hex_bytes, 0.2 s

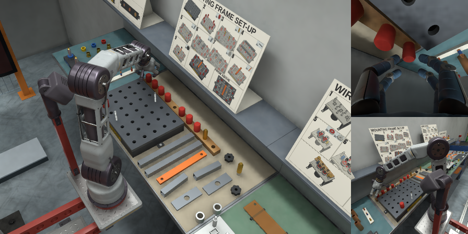R -128 1084 1316, 9 85 52, -99 0 16, 39, tips 19 -27 147, 18 27 147, -18 27 147, -18 -27 146. Base. Camera 1161, 0 73 68, 100 0 0

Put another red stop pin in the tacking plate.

8327FF83A7FA7E8805B0F800800800800800800800800800800800800800800800
